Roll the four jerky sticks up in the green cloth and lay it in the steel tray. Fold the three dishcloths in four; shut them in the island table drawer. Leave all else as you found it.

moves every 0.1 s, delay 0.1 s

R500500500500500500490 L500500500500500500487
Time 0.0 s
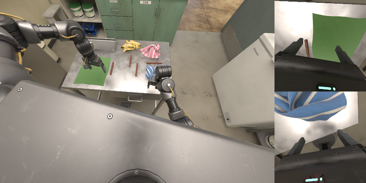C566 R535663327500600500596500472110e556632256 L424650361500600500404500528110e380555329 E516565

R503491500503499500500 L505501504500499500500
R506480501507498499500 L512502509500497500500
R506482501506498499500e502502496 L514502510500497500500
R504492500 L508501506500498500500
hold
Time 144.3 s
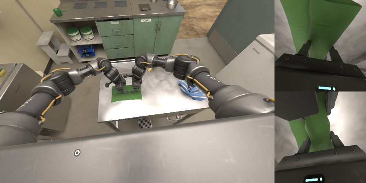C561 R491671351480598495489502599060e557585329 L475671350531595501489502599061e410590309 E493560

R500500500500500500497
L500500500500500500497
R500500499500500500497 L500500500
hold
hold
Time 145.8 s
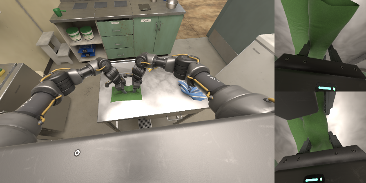C561 R491671351480598495489502599056e557585330 L475671350531595502489502599056e410590309 E493560

R500500500500500500506 L500501501500500500496
R500500501500500500506 L500501500500500500506
R499500500500500500500
R499500500500500500506 L501500500500500500506
hold
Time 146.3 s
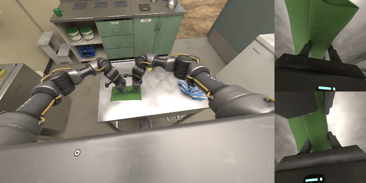C561 R492671351480598496490502599053e557585330 L475671350531595502489502599054e410590309 E493560

hold
hold
hold
hold
hold
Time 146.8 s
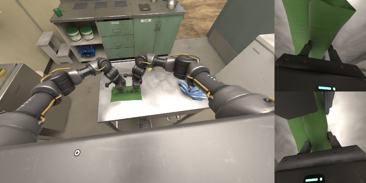C561 R492671352480598496490502599053e557585330 L475671350530595502489502599054e410590309 E493560

hold
hold
hold
R499501500500500500506
hold
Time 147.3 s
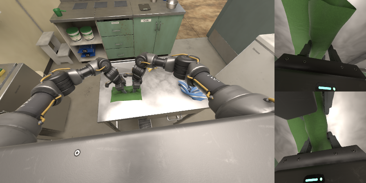C561 R492671352480598495490503599052e557585330 L475671350531595502489501599053e410590309 E493560

hold
R500500499 L501500500500501500506
hold
hold
R499500500500499501506
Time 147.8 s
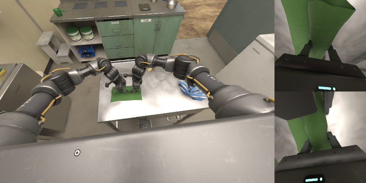C561 R492671351480598495490503600051e557585330 L475671350530595502490501599053e410590309 E493560

hold
hold
L500500500499500500506
hold
L500501500500500500506
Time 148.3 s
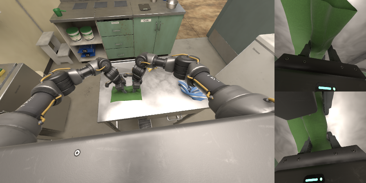C561 R491671351480598495490503599051e557585330 L475671350530595501489502599051e411590309 E493560

hold
R500500500500500500506
hold
hold
hold
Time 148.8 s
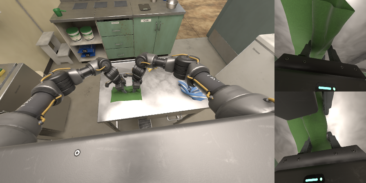C561 R491671351480598495490503599050e557585330 L475671350531595502489502599050e410590309 E493560

hold
L500501500500500500506
hold
hold
hold
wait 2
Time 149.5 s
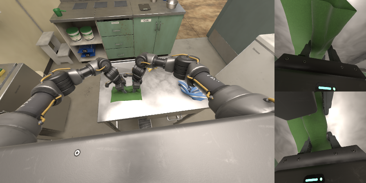C561 R491671351480598495490503599051e557585330 L475671350531595502489501599051e410590309 E493560

R500499500500499500506 L501500500499500500506
R500500499500499500506 L501500500499500500506
hold
R500500500500500500496 L500501500500500500496
hold
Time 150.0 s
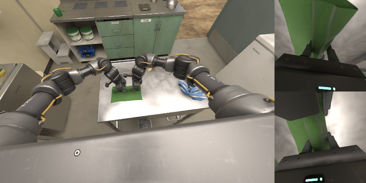C561 R491671351480598495489503599041e557585330 L475671350531595501489502599041e411590309 E493560

R500500500500500500496 L499501500500500500496
L500500499
R500501500500500500496 L500500499500500500496
hold
R500500500500500500496 L500500500500500500496
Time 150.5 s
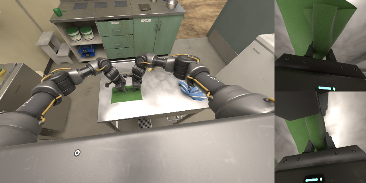C561 R491671351480598495489503599033e557585330 L475671350531595501489502599033e410590309 E493560

hold
R500500500500500500496 L500500500500500500496
hold
R501501500500500500496 L500500500500500500496
hold
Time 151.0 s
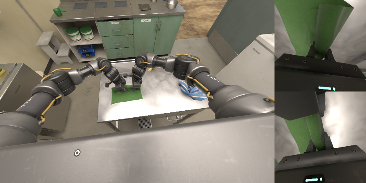C561 R491671351480598495489503599021e557585330 L475671350531595502489502599021e410590309 E493560

R500500500500500500497 L500500500500500500497
hold
hold
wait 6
R500500500500500500497 L500500500500500500497
hold
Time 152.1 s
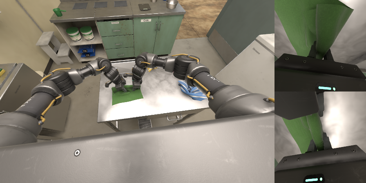C561 R491671351480598495489503599019e557585330 L475671350531595501489502599020e410590309 E493560

hold
R500501500500500500497
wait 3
R500500500505500500500 L501500500505500500500
R500499500510500501500 L501499500510500501500
R500497499512500502500 L501498499512500501500
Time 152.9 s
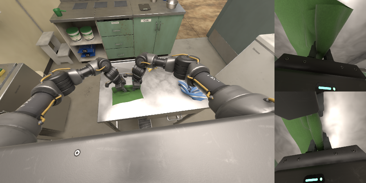C561 R491671351480598500489498599018e560586329 L475671350531595505489498599020e408591308 E493560

R500497498513500502500 L501498499512500501500
R500497499513500502500 L501498499513500501500
R500497499513500501500 L500498499513501502500
R499497499513500501500 L500498499513501502500
R499497499513500502500 L500497499514500502500
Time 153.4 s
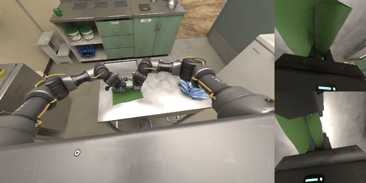C561 R492670351477595521489476596018e567588328 L475670349528592526490476597020e401594303 E493560

R500497499514500502500 L501497499514500501500
R500497499514500502500 L501497499514500501497
R500496499514500502500e508504497 L500497499514500501500
R500496499514500502500e507502498 L500497499514500502500
R499496499514500502500e507503498 L500497499514500502500
